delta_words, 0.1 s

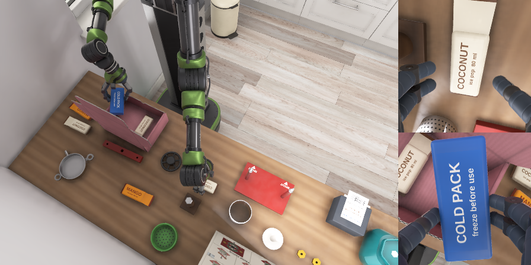R -420 1016 604, -21 90 -38, -96 -26 -9, 53, tips 0 -35 145, 12 35 147, -12 35 147. L -34 1112 241, 1 99 -15, 43 14 89, 67, tips 0 43 145, 12 -42 147, -12 -42 147. Base. Camera 1965, -5 92 39, 100 5 0

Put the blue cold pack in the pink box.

R right 16 down 13 near 26 tipaway 3 cw 26 tipright 12 close 15t500511498i500491499m500491499 L right 0 tipaway 0 open 1t500500500i500500500m500500500 B500500500
